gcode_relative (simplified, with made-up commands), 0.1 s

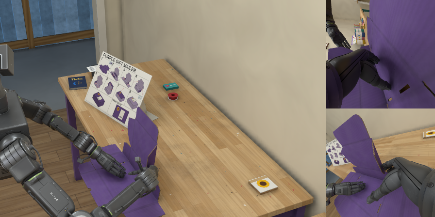R 527 -153 931, -28 83 -48, 96 23 -17, 81, tips 13 -11 103, 18 92 103, 4 90 105, -10 91 102, -24 88 86. L 491 57 791, 68 8 -73, -12 99 0, 71, tips 9 0 105, 11 -84 105, 2 -82 105, -10 -84 102, -23 -83 89. Base. Camera -15 -1616 2118, 35 79 -50, 92 -40 0

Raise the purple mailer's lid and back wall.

T1 G91 G1 X19.8 Y1.0 Z-4.8 A-0.9 B3.1 C-2.0 S80.6
T1 M100 (index) -1.1 0.8 -0.3
T2 G91 G1 X0.0 Y0.0 Z0.0 A0.0 B0.0 C0.0 S72.1
T2 M100 (index) 0.0 -1.8 -0.2
